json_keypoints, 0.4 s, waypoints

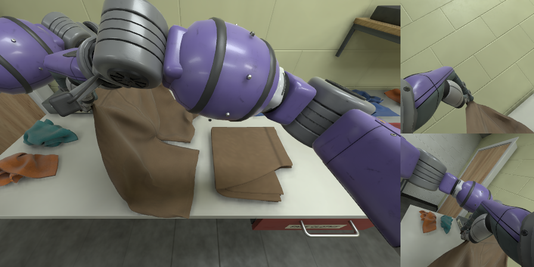R 443 239 1097, 24 41 -88, 44 76 47, 0, tips 15 37 125, 22 52 126, 4 52 125, -13 47 122. L 784 242 1097, 63 -14 -77, -75 16 -64, 0, tips 12 -47 122, 21 -44 123, 2 -51 127, -13 -47 122. Base. Head 0 45. Camera 180 1 1272, 71 0 -71, 0 -100 0
{"right": {"points": [415.1, 190.1, 1202.3, 438.9, 231.6, 1091.8, 447.8, 246.8, 1101.2], "thumb": [15.1, 37.1, 125.1], "index": [21.8, 51.8, 126.1], "middle": [3.6, 51.5, 125.3], "ring": [-12.6, 47.0, 121.9]}, "left": {"points": [708.2, 258.0, 1189.0, 776.1, 243.2, 1090.7, 791.1, 239.9, 1103.5], "thumb": [11.5, -47.3, 121.9], "index": [20.9, -43.7, 123.3], "middle": [2.1, -51.1, 127.0], "ring": [-12.5, -47.1, 121.9]}, "base": [0.0, 0.0, 0.000], "head": [0.002, 0.786]}

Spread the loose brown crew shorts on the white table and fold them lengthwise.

{"right": {"points": [411.8, 175.0, 1203.3, 435.4, 216.4, 1092.7, 444.3, 231.6, 1102.2], "thumb": [20.8, 80.3, 100.5], "index": [17.8, 24.7, 112.0], "middle": [4.8, 38.9, 118.2], "ring": [-12.6, 47.1, 121.8]}, "left": {"points": [705.0, 241.6, 1189.2, 772.9, 226.8, 1090.9, 787.9, 223.5, 1103.8], "thumb": [20.4, -79.9, 101.9], "index": [18.2, -25.8, 112.6], "middle": [5.7, -35.3, 117.7], "ring": [-12.5, -47.8, 121.9]}, "base": [3.0, 13.4, 0.000], "head": [0.002, 0.784]}
